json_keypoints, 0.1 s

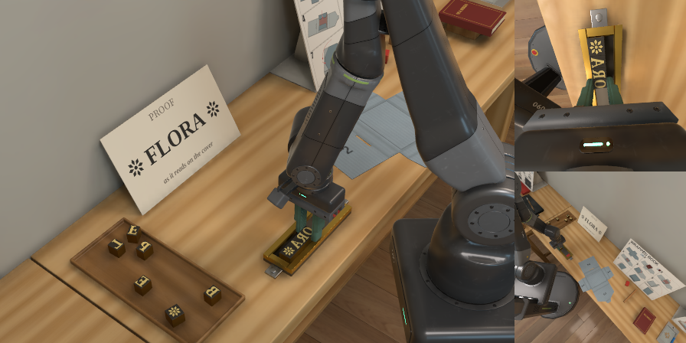R 319 -121 853, 0 0 -100, 78 -63 0, 23. Camera 412 769 1830, 0 -73 -68, -100 1 -1
{"arm": {"points": [319.3, -120.2, 973.4, 302.6, -107.0, 853.4, 336.4, -134.0, 853.5]}}

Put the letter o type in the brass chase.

{"arm": {"points": [319.4, -119.8, 972.9, 298.1, -103.1, 852.9, 340.7, -136.7, 852.9]}}
